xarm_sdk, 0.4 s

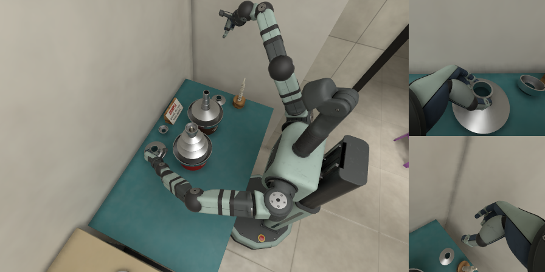R 538 -420 500, 35 11 -93, 28 -96 0, 32, tips 12 9 104, 13 70 105, 5 36 63, -8 34 56. L 716 94 32, 23 -76 -61, -96 -29 -1, 27, tips 13 -10 104, 12 -63 105, 6 -37 58, -8 -34 52. Base. Camera 251 493 1135, 19 -47 -86, -91 -41 2
right.set_servo_cartesian([538.4, -420.1, 499.9, -179.7, -21.5, 15.9])
right.set_gripper_position(334)
right.move_thumb(12.4, 8.7, 104.5)
right.move_index(12.6, 69.6, 105.4)
right.move_middle(5.4, 36.5, 62.6)
right.move_ring(-8.4, 33.7, 55.9)
left.set_servo_cartesian([716.3, 93.8, 32.4, -179.2, -52.6, -74.0])
left.set_gripper_position(284)
left.move_thumb(12.5, -10.2, 104.4)
left.move_index(12.1, -62.7, 104.9)
left.move_middle(5.6, -36.8, 57.9)
left.move_ring(-8.5, -33.7, 51.8)
base.move(0.0, 0.0, 0.0)

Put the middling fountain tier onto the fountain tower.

right.set_servo_cartesian([538.2, -420.1, 500.1, -179.8, -21.5, 15.9])
right.set_gripper_position(332)
right.move_thumb(12.4, 8.6, 104.5)
right.move_index(12.4, 69.0, 105.3)
right.move_middle(4.6, 36.5, 62.1)
right.move_ring(-8.4, 33.8, 56.2)
left.set_servo_cartesian([716.1, 94.1, 57.2, -179.1, -52.6, -74.0])
left.set_gripper_position(131)
left.move_thumb(13.7, -25.8, 102.4)
left.move_index(13.9, -48.1, 102.0)
left.move_middle(5.6, -36.8, 54.9)
left.move_ring(-8.4, -34.7, 48.4)
base.move(0.1, -0.1, 0.0)
